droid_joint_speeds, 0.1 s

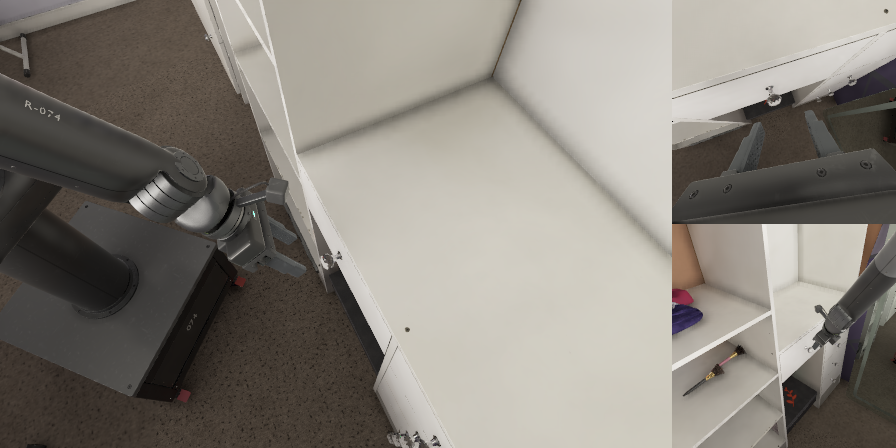R joints 17 39 29 120 -127 12 -94, 639 97 785, 51 15 -84, 59 -78 22, 58. Camera 815 -102 1336, -20 43 -88, 94 34 -5

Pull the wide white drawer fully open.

[0.29, 0.37, 0.27, -0.19, -0.36, -0.27, -0.15, 0.48]
